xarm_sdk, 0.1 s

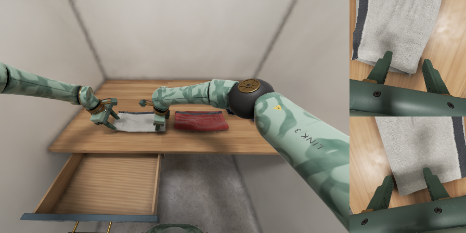R 576 91 849, 17 22 -96, 98 -1 18, 54. L 579 319 854, 17 -21 -96, -99 0 -17, 54. Base. Head 0 46. Camera 168 0 1324, 70 0 -72, 0 -100 0
right.set_servo_cartesian([575.9, 90.9, 849.3, 169.6, -12.5, 91.8])
right.set_gripper_position(416)
left.set_servo_cartesian([579.0, 318.9, 853.9, -169.8, -12.2, -92.4])
left.set_gripper_position(415)
base.move(0.0, 0.0, 0.0)
head.move(0.0, 45.8)

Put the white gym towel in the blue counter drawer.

right.set_servo_cartesian([575.4, 91.0, 845.7, 169.6, -12.5, 91.8])
left.set_servo_cartesian([578.5, 318.1, 849.3, -169.8, -12.2, -92.4])
base.move(-0.2, 0.0, 0.0)
